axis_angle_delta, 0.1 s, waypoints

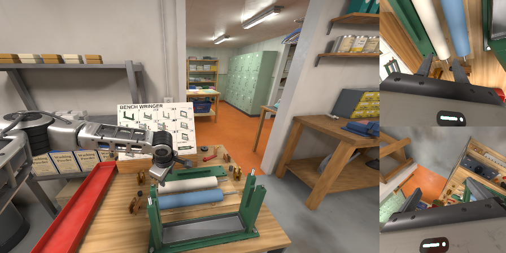R 338 -340 328, 48 0 -88, -76 50 -42, 110. L 467 225 135, 26 14 -95, -96 17 -24, 47. Base. Head 17 25. Camera 129 26 536, 87 26 -42, 28 -96 0

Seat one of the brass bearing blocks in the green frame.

right position: 0.0 -0.1 0.1; rotation: 0.09 -0.92 -0.39 0.5
left position: -1.7 11.1 -1.0; rotation: 0.56 -0.22 -0.80 38.1
base: 0.0 0.0 0.0
head: -0.2 0.0
